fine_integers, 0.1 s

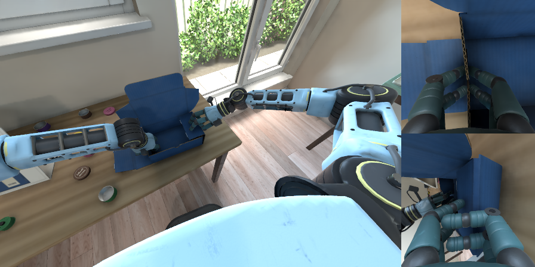R 469 -124 69, 14 82 -56, 4 -57 -82, 0, tips 19 -13 130, 19 -21 85, -19 -21 84, -19 -19 131. L 462 85 21, 33 -2 -94, -2 -100 1, 0, tips 18 5 130, 19 -9 130, -19 -7 123, -19 7 128. Base. Head -20 55. Camera 117 -26 537, 53 -20 -82, -35 -94 0
46897,-12442,6864,-21701,431,-1770,0,1943,-1290,12954,1857,-2118,8481,-1857,-2080,8449,-1857,-1912,13111,46164,8457,2123,30834,-207,5244,0,1808,518,12989,1857,-872,13035,-1857,-676,12293,-1857,717,12761,0,0,0,-3551,9646

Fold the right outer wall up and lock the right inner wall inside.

47063,-12447,6358,-23669,309,-2032,4,1900,-1244,12977,1857,-2132,8520,-1857,-1926,8619,-1857,-2014,13111,46211,8597,1099,30894,-216,5374,0,1748,-671,12356,1857,395,12484,-1857,339,11694,-1857,932,13088,-9,9,-3,-3551,9646
